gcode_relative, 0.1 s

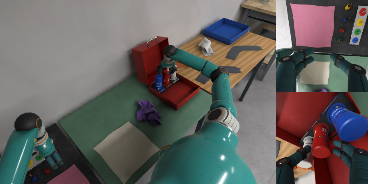R 568 -498 133, 24 -26 -94, 73 69 0, 53, tips 0 -36 145, 12 34 146, -12 34 147. L 449 335 238, -1 -1 -100, 100 0 -1, 39, tips 0 29 146, 12 -28 147, -12 -28 147. Base. Camera -43 319 948, 53 -48 -70, -69 -73 -2

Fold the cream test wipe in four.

T1 G91 G1 X-0.1 Y0.1 Z4.0 A0.1 B0.5 C0.0 S53.0
T2 G91 G1 X-0.3 Y-1.9 Z-1.1 A0.0 B0.0 C0.0 S39.8
